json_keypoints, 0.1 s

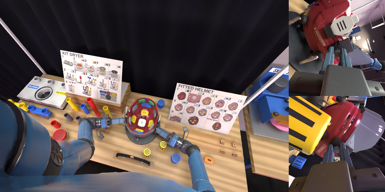R 425 8 129, 35 93 -5, -61 27 74, 17. L 426 246 142, 38 -92 -7, -51 -27 82, 17. Base. Head 14 56. Camera 98 17 971, 54 14 -83, 25 -97 0
{"right": {"points": [383.0, -104.1, 134.9, 436.7, 3.0, 115.3, 413.8, 13.1, 143.0]}, "left": {"points": [380.7, 356.6, 150.5, 416.7, 240.9, 157.6, 435.7, 250.9, 127.1]}, "base": [0.0, 0.0, 0.000], "head": [0.250, 0.976]}

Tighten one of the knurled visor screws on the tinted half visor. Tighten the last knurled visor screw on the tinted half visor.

{"right": {"points": [382.5, -103.6, 134.5, 440.7, 1.1, 108.5, 410.0, 15.4, 145.6]}, "left": {"points": [380.9, 356.8, 150.0, 413.7, 239.3, 161.9, 439.0, 252.9, 120.7]}, "head": [0.249, 0.976]}
